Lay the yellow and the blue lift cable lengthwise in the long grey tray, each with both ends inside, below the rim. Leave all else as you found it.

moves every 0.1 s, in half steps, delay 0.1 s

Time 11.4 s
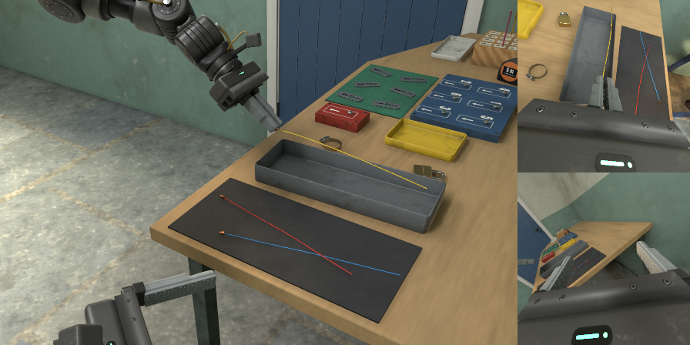C533 R494604335589509544542519411110e391556278 L509616464566562458446500416005e404564515

L522500533
hold
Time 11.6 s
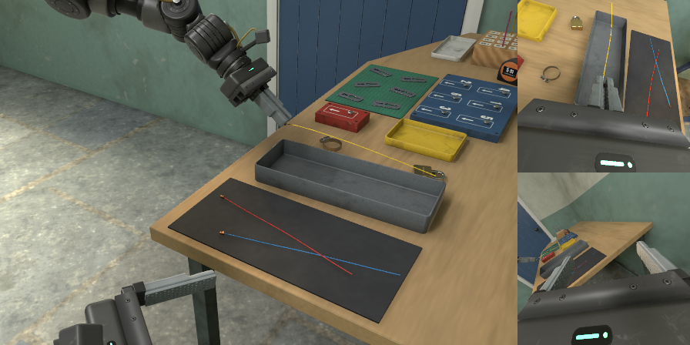C533 R494604335589509544542519411110e391556278 L513617470568561459449500414005e406563516

L500500502500498500500
hold
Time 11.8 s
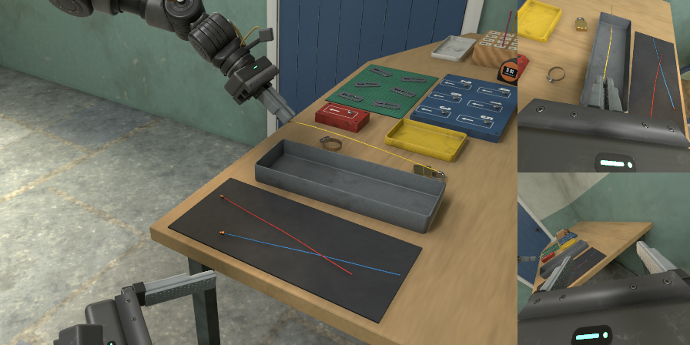C533 R494604335589509544542519411110e391556278 L514617472568561460449500414005e407562516

hold
L502528500506500509500
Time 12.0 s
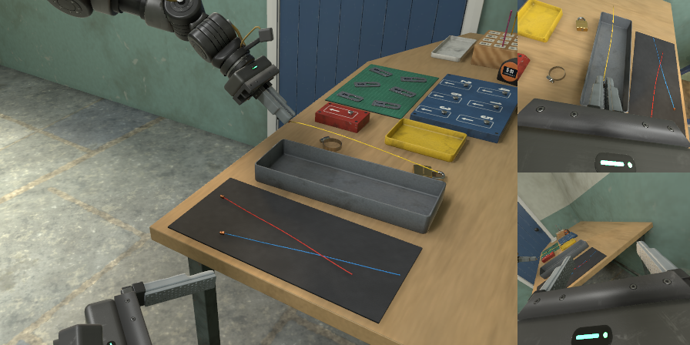C533 R494604335589509544542519411110e391556278 L514617472569561460450500413005e407562516

L502560498511500518500
L504586497515500528500
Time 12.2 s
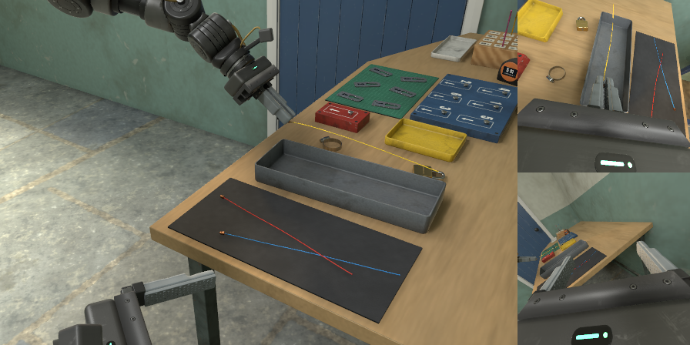C533 R494604335589509544542519411110e391556278 L514618472568562461450500413005e408562515

L502594498517500530500
L502584500517500528500
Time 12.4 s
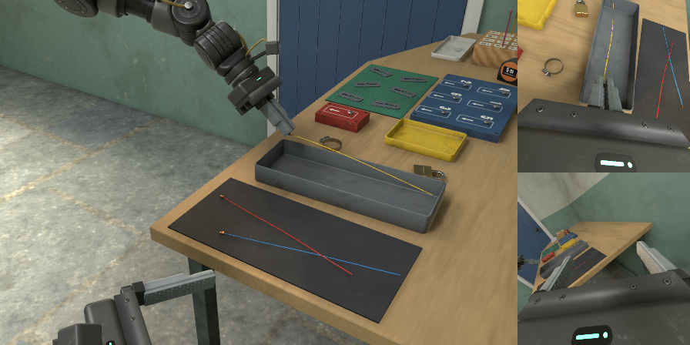C533 R494604335589509544541519411110e391556278 L514626472562569464450500413005e412561512

L500568498514500522500
L498546500508500513500
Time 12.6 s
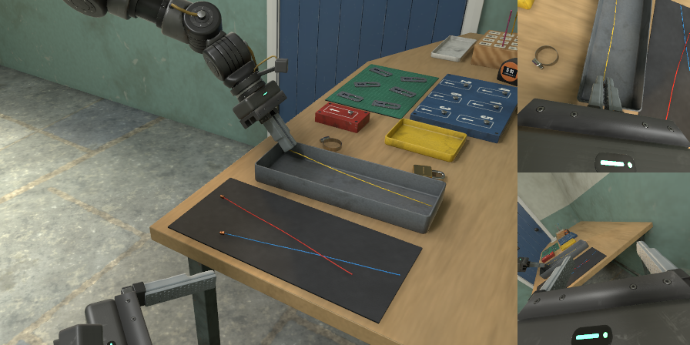C533 R494604335589509544541519411110e391556278 L515634472556577468450500413005e418560507

L498528500503500506510
L498514502
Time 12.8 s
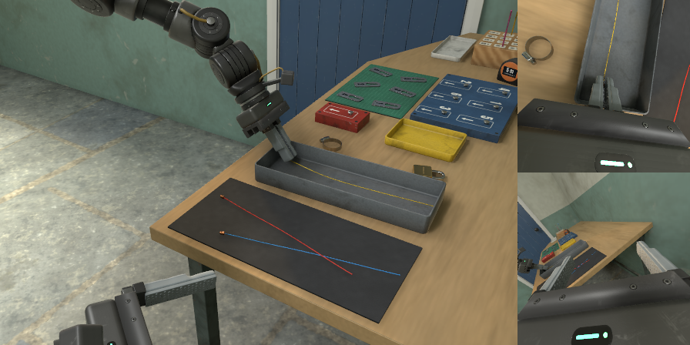C533 R494604335589509544541519411110e391556278 L515639471551580470450500413005e423558503

L500504500
hold
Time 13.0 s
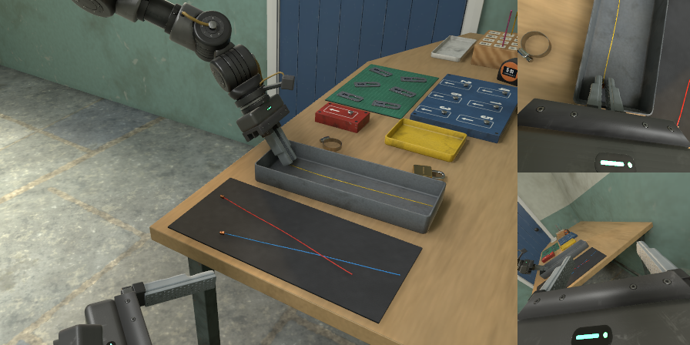C533 R494604335589509544542519411110e391556278 L515641472551581470450499413015e423558502

hold
hold
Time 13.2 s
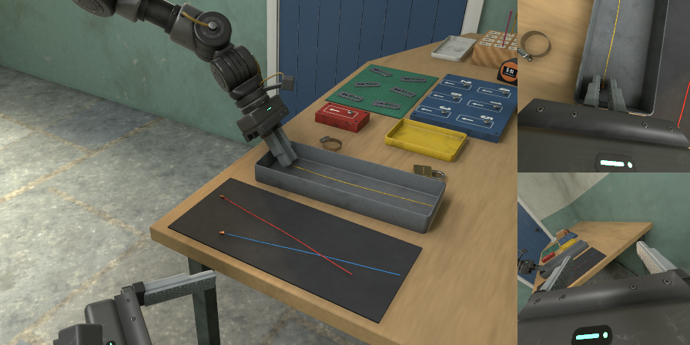C533 R494604335589509544542519411110e391556278 L515641472551581470450500413015e423558502

L498476498
L495452493500498498507e474508527
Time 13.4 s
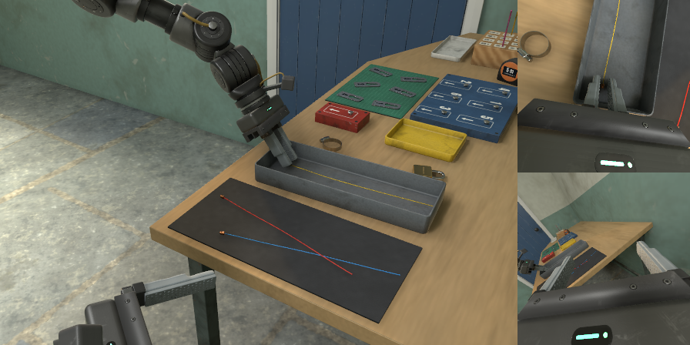C533 R494604335589509544542519411110e391556278 L515641471551581470450500413015e423558502

L483432470499496494500e453522534
L467434445497492492500
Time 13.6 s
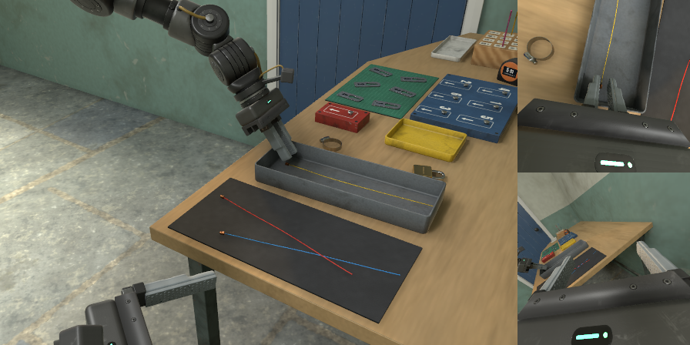C533 R494604335589509544542519411110e391556278 L514636471552580471451500413019e421559504

L450448419494490491500
L444468406494490491500
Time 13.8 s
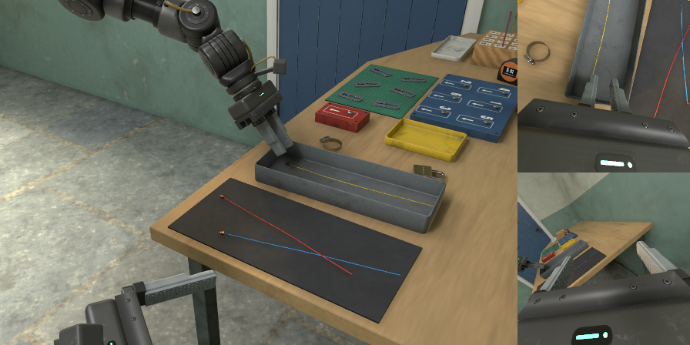C533 R494604335589509544542519411110e391556278 L511630465555579471453501412022e416562507

L441490398494490491500
L443500398496490488500
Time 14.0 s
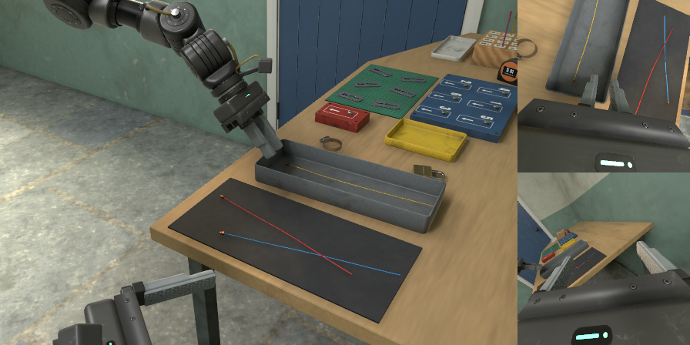C533 R494604335589509544542519411110e391556278 L505627456558577472456500410022e410566507

L441508396496490488500e442546455
L441512396496490488500e445544448
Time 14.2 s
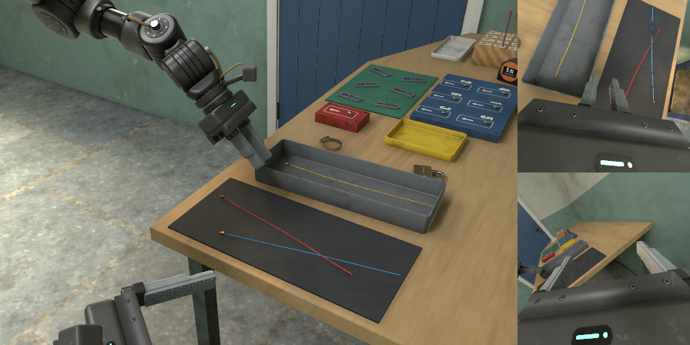C533 R494604335589509544542519411110e391556278 L500627447561574473459501409022e405570504

L441518398494490491500e452538443
L444522402494490491500e460532442
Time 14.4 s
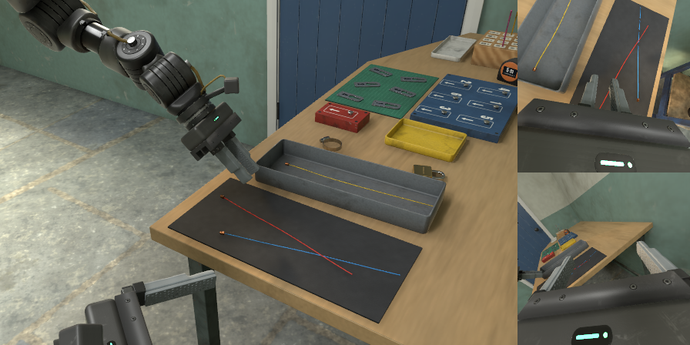C533 R494604335589509544542519411110e391556278 L494628437565572474462501408022e400574499

L451528409496492490500e468526438
L462532425499494492500
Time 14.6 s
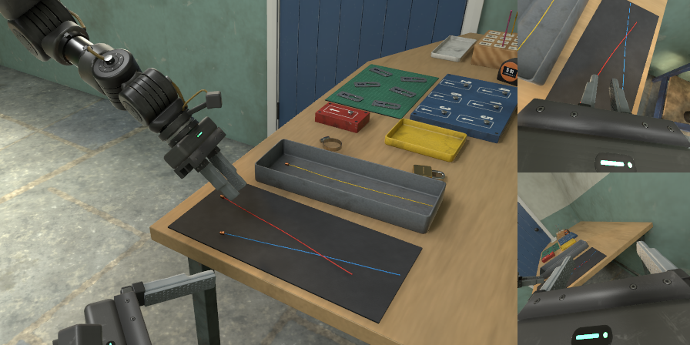C533 R494604335589509544542519411110e391556278 L489631428567569475465500406022e396577494

L475536445499496494500
L486534464
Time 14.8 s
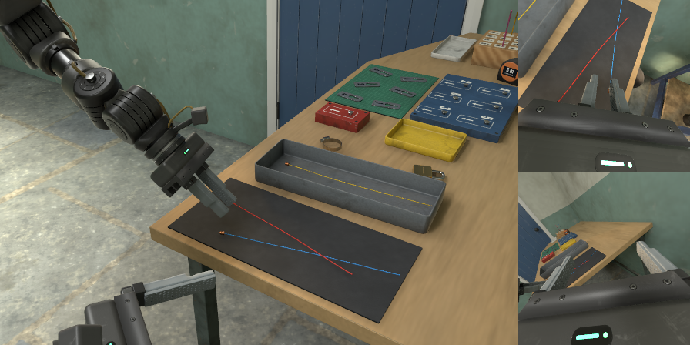C533 R494604335589509544542519411110e391556278 L486634421569568476466501406022e393579488

L495524483
hold
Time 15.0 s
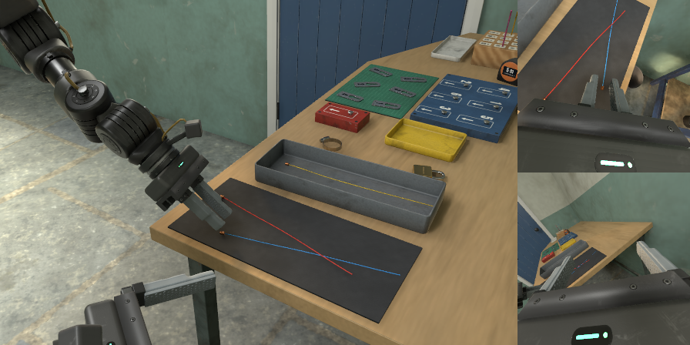C533 R494604335589509544542519411110e391556278 L485637418570567476467501406022e393580484

hold
hold
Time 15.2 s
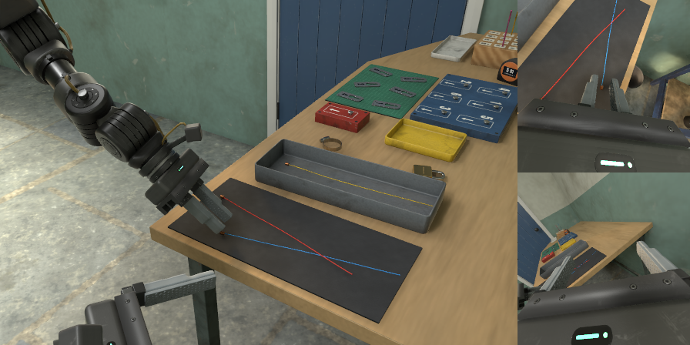C533 R494604335589509544542519411110e391556278 L485638417570567476467501406022e393580483

L498508500498498500500
L498516500498496500500
L500522500
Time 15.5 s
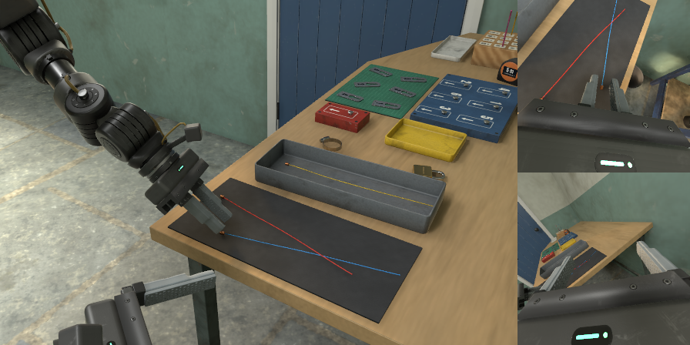C533 R494604335589509544542519411110e391556278 L485638418570567476467500406022e393580483

L500518502
L500512502
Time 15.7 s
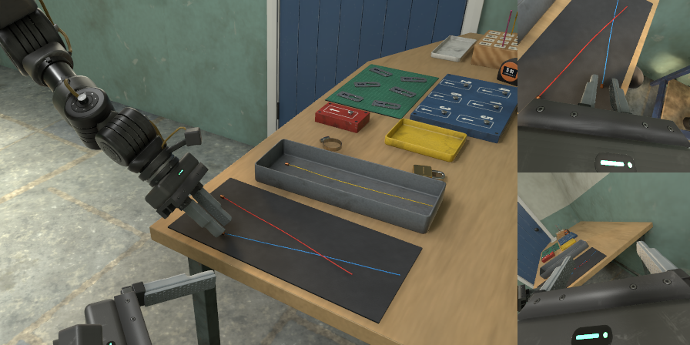C533 R494604335589509544542519411110e391556278 L484640417571567476468500405022e393580482

hold
L500502500
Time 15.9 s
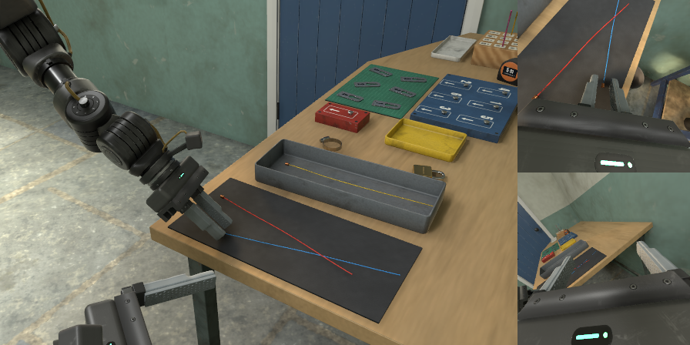C533 R494604335589509544542519411110e391556278 L485642418571567476469500405022e393580481

hold
L500500500500500500478
hold
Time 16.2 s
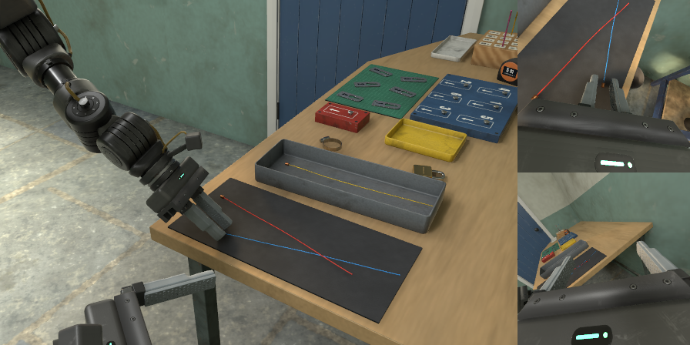C533 R494604335589509544542519411110e391556278 L485642418571567476469500405022e393580481

hold
hold
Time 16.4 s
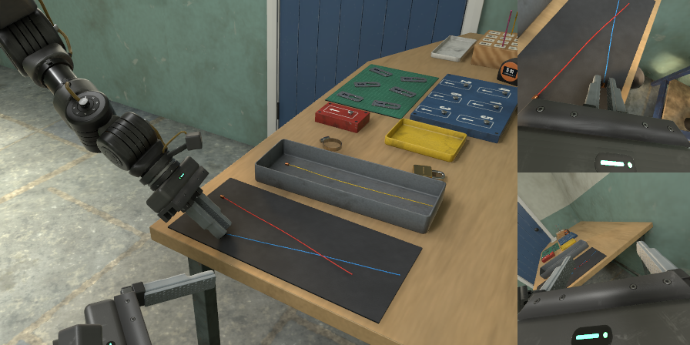C533 R494604335589509544542519411110e391556278 L485642418571567476469500405006e393580481

hold
hold
hold
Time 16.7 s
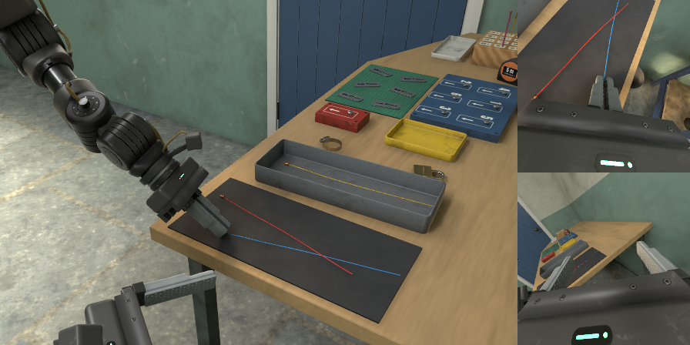C533 R494604335589509544542519411110e391556278 L485642417571567476469500405005e393580481

hold
L479496507
L454492516
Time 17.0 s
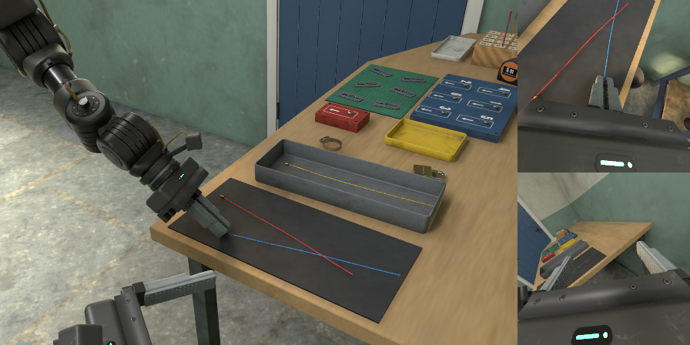C533 R494604335589509544542519411110e391556278 L484642418571567476469500405005e393580481

L421490527
L400492532
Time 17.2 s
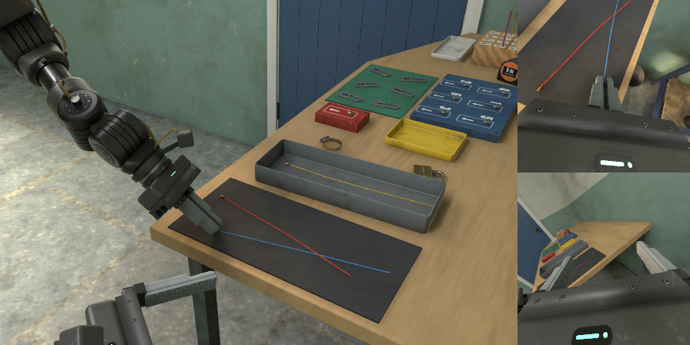C533 R494604335589509544542519411110e391556278 L479641419570567476468500405005e390581484

L386496537500500500500e410506555
L385492539
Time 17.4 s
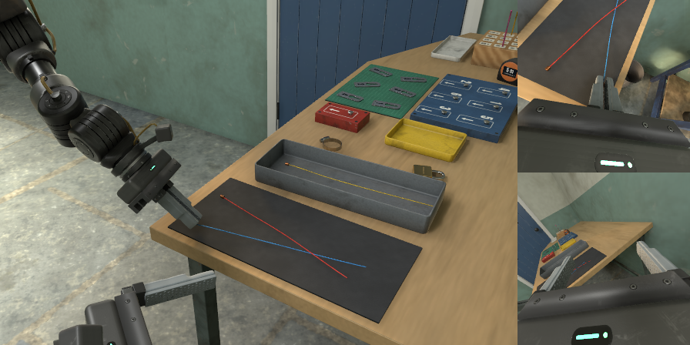C533 R494604335589509544542519411110e391556278 L469640423570567476468500405005e384581489

L406470533
L433442527
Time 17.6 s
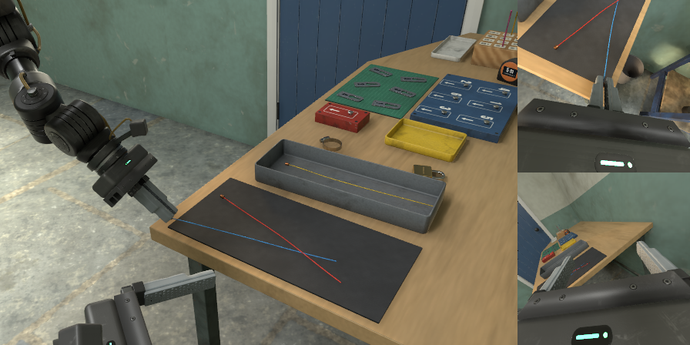C533 R494604335589509544542519411110e391556278 L459639426570567476468500405005e375582494

L483414523500502498500
L526402524500506498500
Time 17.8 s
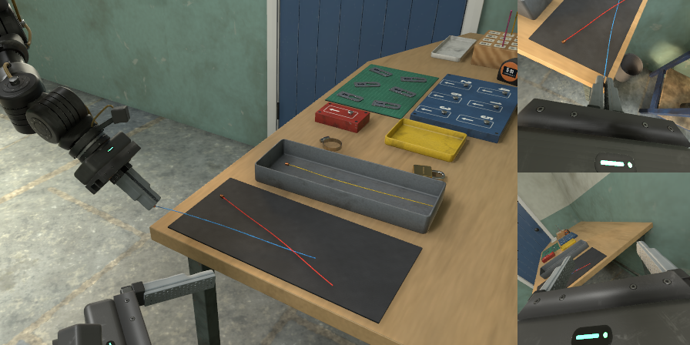C533 R494603335589509544542519411110e391556278 L453633428570567476468499405005e369581499

L571412535499508496500
L591436548497510496500
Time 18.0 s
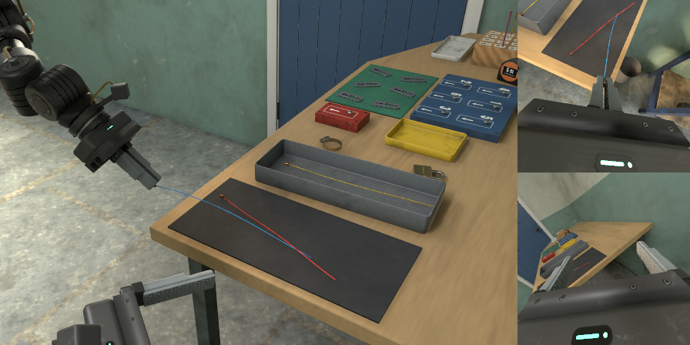C533 R494603335589509544542519411110e391556278 L456623431570566475466500406005e370579503

L603462560497510496500
L606476566497512496500
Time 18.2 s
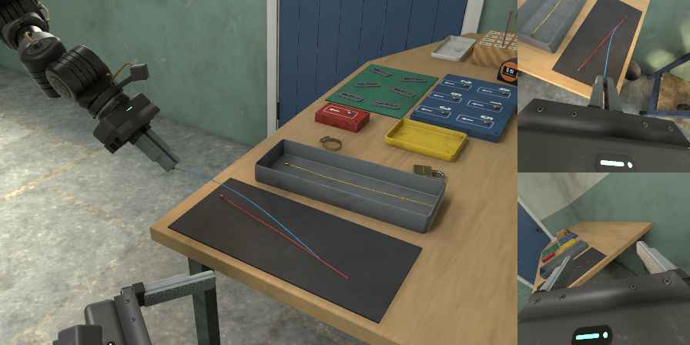C533 R494604335589509544542519411110e391556278 L465618436571565472464500407005e376577509

L606488568497512496500
L608492568497512496500
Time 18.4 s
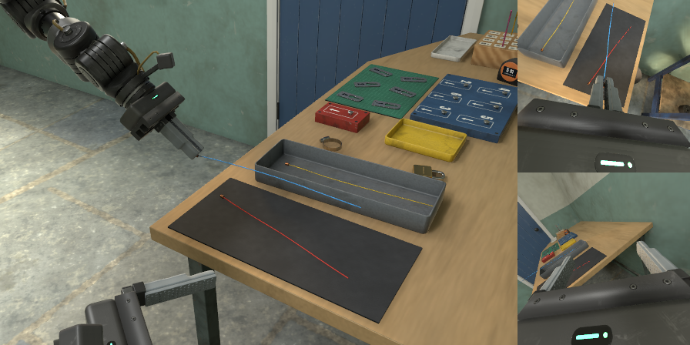C533 R494604335589509544542519411110e391556278 L475616442570564469460500408005e383572514

L606498568497510496500
L606500568497510496500
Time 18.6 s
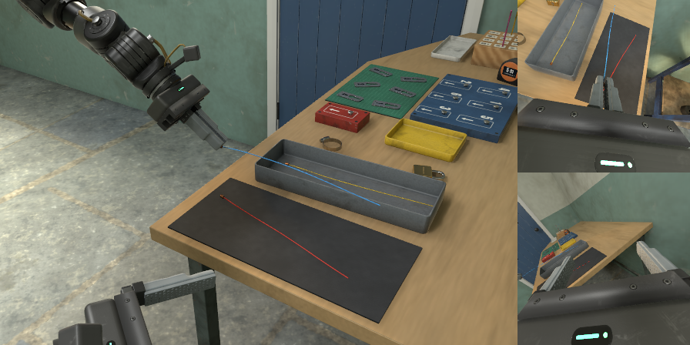C533 R494604335589509544542519411110e391556278 L485616448570563466457500410005e390568518

L597502563499510496500
L588502557499510496500
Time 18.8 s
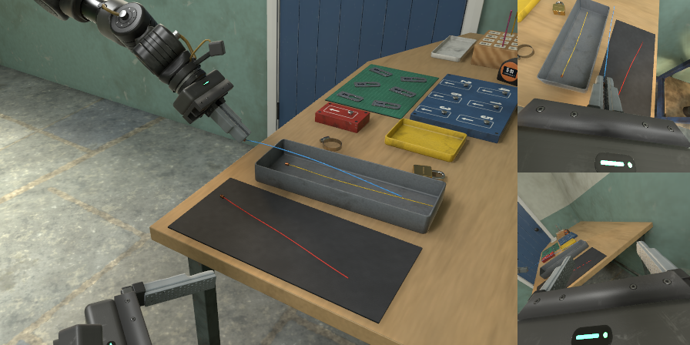C533 R494604335589509544541519411110e391556278 L495616454570562464454500411005e396565520

L570502547
L554502536500504498500
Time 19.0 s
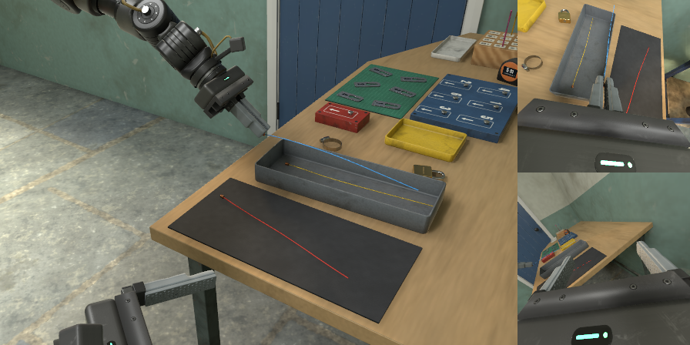C533 R494604335589509544541519411110e391556278 L504617459569561461451500413005e402562521

L530500520
L511500508500502500500
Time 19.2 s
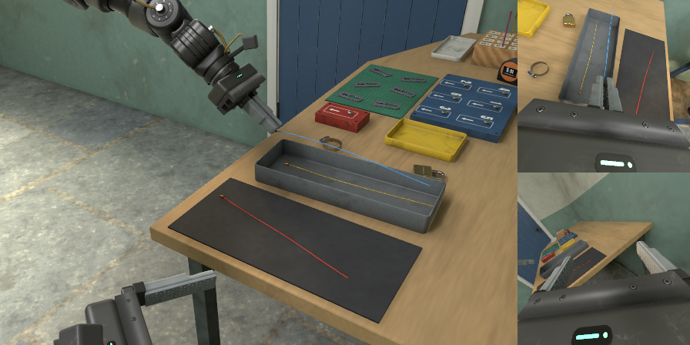C533 R494604335589509544541519411110e391556278 L508617463569560460450500413005e406560520

L500500502
hold
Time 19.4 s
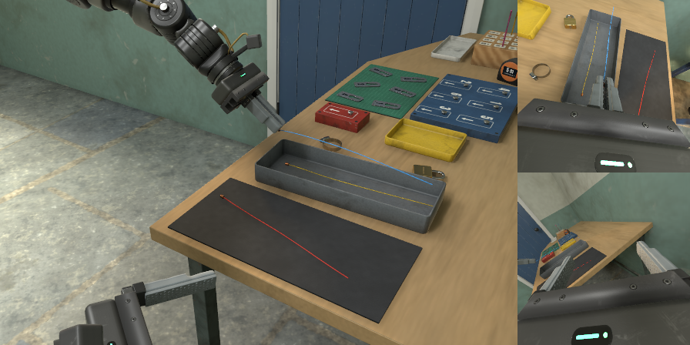C533 R494604335589509544542519411110e391556278 L509617463569561460450500413005e407559520

hold
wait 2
L500530498506500509500
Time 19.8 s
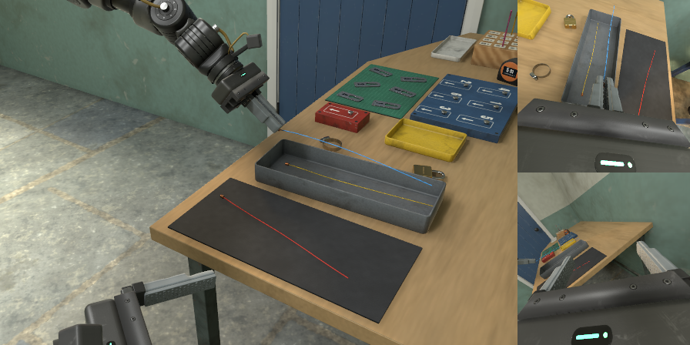C533 R494604335589509544542519411110e391556278 L509617463569561460450500414005e407559520

L502560498511500518500
L504586497517500528500
